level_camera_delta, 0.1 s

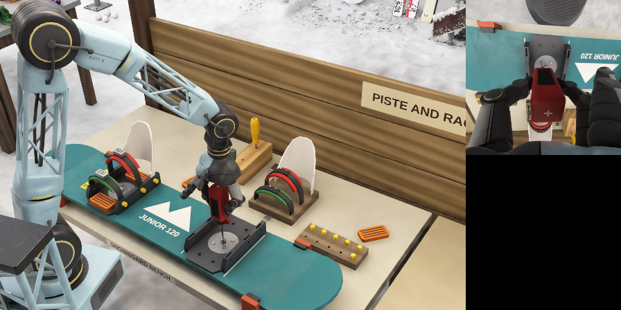R -97 1004 1183, -6 100 2, -79 -6 61, 34, tips 0 -28 174, 30 106 172, 0 29 178, -30 95 176. Base. Camera 1239, -4 58 81, 100 6 0

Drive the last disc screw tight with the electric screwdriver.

R500503500500500500485t500536484i500502499m500445468r500500500 B500500500
